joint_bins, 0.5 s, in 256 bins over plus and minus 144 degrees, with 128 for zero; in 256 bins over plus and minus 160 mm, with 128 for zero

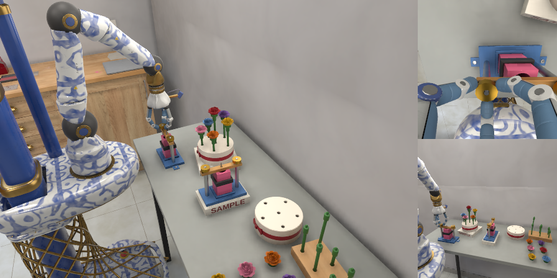R joints -6 2 6 132 -1 46 136, 360 62 130, 0 0 -100, -56 -83 0, 28, tips 0 -23 145, 18 11 146, -19 11 146. Torso joints 537. Base. Camera 77 -1016 735, 35 77 -53, 90 -44 -5

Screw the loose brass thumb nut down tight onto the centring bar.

129 128 129 128 128 128 72 74 128 124 129 134 131 129 125 130 129 128 128 128 128
